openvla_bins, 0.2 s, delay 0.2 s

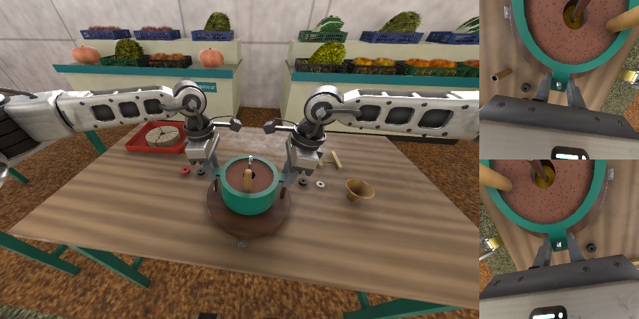R 129 51 440, -14 73 67, 12 -65 75, 29. L -74 34 459, 14 76 63, -13 65 -75, 29. Base. Head 3 41. Camera 439, 0 -75 -66

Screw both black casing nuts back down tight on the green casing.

128 126 126 128 128 128 97 128 126 126 128 128 128 97 128 128 128 128 128
